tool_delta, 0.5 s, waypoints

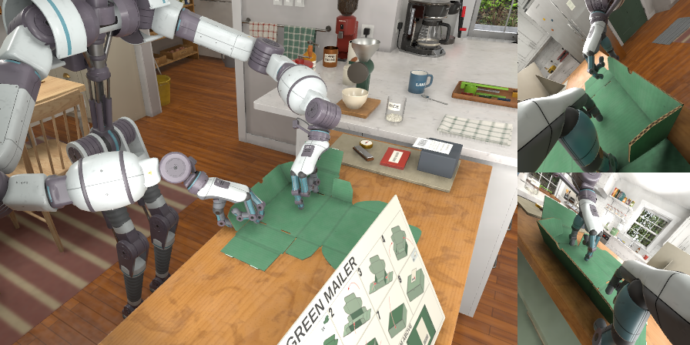R -55 707 883, 26 96 -5, 96 -26 -13, 35, tips 23 20 141, 23 97 143, 8 54 93. L 137 702 1006, 15 98 -10, 54 0 84, 51, tips 20 -9 153, 21 -106 155, 9 -54 93. Base. Camera 725, -1 52 85, 100 2 0

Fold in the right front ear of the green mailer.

R496531495500507475502t499498501i500500500m500500500 L502501513500501501485t501496500i501504500m500501492 B500500500
